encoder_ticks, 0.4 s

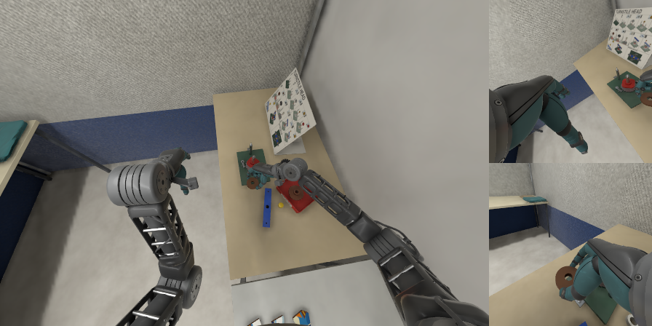R joints 18 35 -38 98 65 -52 3, 479 -87 135, -25 40 -88, 84 53 1, 30, tips 15 15 124, 14 76 125, 6 44 64, -10 42 57. L joints 16 -10 -15 134 -16 -115 4, 451 140 380, 0 0 -100, -100 0 0, 96, tips 15 12 123, 21 -106 124, 4 -106 125, -13 -107 122. Torso joints 552. Base. Head -9 63. Camera 222 -9 847, 45 -7 -89, -15 -99 0
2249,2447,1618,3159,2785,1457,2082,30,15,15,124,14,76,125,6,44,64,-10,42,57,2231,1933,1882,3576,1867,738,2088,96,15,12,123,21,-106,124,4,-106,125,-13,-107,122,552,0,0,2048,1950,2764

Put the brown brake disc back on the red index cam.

2362,2400,1644,3052,2774,1417,2137,15,15,33,121,16,58,122,6,45,63,-10,43,56,2231,1933,1882,3576,1867,738,2088,96,15,12,123,21,-106,124,4,-106,125,-13,-107,122,552,0,0,2048,1950,2763
